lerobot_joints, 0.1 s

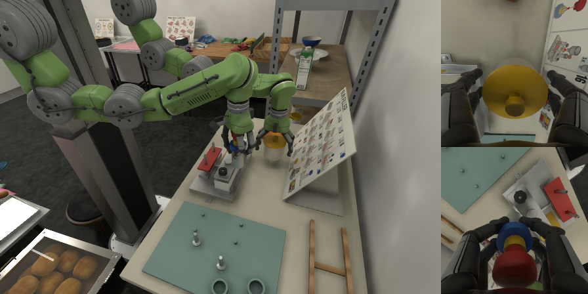R joints -23 4 64 43 123 144 2, 522 -13 190, -1 0 -100, -80 60 1, 15, tips 19 -16 145, 18 15 145, -18 16 146, -18 -17 146. L joints -3 22 39 32 143 113 -34, 615 175 83, 0 0 -100, 100 0 0, 109, tips 19 63 147, 18 -62 147, -18 -62 147, -18 62 147. Torso joints 780. Camera 682 -530 633, -31 72 -62, 93 35 -5
{"right_j1.pos": -22.7, "right_j2.pos": 3.5, "right_j3.pos": 64.5, "right_j4.pos": 42.7, "right_j5.pos": 123.0, "right_j6.pos": 144.1, "right_j7.pos": 2.5, "right_grip.pos": 12, "right_thumb_x.pos": 19.1, "right_thumb_y.pos": -15.5, "right_thumb_z.pos": 145.2, "right_index_x.pos": 18.4, "right_index_y.pos": 15.3, "right_index_z.pos": 145.4, "right_middle_x.pos": -18.4, "right_middle_y.pos": 16.4, "right_middle_z.pos": 145.5, "right_ring_x.pos": -18.4, "right_ring_y.pos": -17.0, "right_ring_z.pos": 145.7, "left_j1.pos": -2.5, "left_j2.pos": 21.8, "left_j3.pos": 39.0, "left_j4.pos": 31.6, "left_j5.pos": 143.0, "left_j6.pos": 112.8, "left_j7.pos": -34.5, "left_grip.pos": 87, "left_thumb_x.pos": 18.6, "left_thumb_y.pos": 63.0, "left_thumb_z.pos": 146.6, "left_index_x.pos": 18.4, "left_index_y.pos": -62.3, "left_index_z.pos": 147.1, "left_middle_x.pos": -18.4, "left_middle_y.pos": -62.0, "left_middle_z.pos": 147.1, "left_ring_x.pos": -18.4, "left_ring_y.pos": 62.4, "left_ring_z.pos": 147.2, "t1.pos": 779.7}

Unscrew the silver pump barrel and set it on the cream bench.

{"right_j1.pos": -19.7, "right_j2.pos": 10.5, "right_j3.pos": 52.3, "right_j4.pos": 45.0, "right_j5.pos": 127.1, "right_j6.pos": 138.2, "right_j7.pos": 28.8, "right_grip.pos": 0, "right_thumb_x.pos": 18.5, "right_thumb_y.pos": -2.1, "right_thumb_z.pos": 139.5, "right_index_x.pos": 18.4, "right_index_y.pos": -4.7, "right_index_z.pos": 136.4, "right_middle_x.pos": -18.4, "right_middle_y.pos": -4.7, "right_middle_z.pos": 135.7, "right_ring_x.pos": -18.4, "right_ring_y.pos": 5.1, "right_ring_z.pos": 135.8, "left_j1.pos": -2.5, "left_j2.pos": 21.3, "left_j3.pos": 40.7, "left_j4.pos": 30.2, "left_j5.pos": 143.1, "left_j6.pos": 112.6, "left_j7.pos": -34.4, "left_grip.pos": 88, "left_thumb_x.pos": 18.6, "left_thumb_y.pos": 63.7, "left_thumb_z.pos": 147.1, "left_index_x.pos": 18.4, "left_index_y.pos": -63.1, "left_index_z.pos": 147.1, "left_middle_x.pos": -18.4, "left_middle_y.pos": -62.7, "left_middle_z.pos": 147.1, "left_ring_x.pos": -18.4, "left_ring_y.pos": 63.1, "left_ring_z.pos": 147.1, "t1.pos": 777.6}
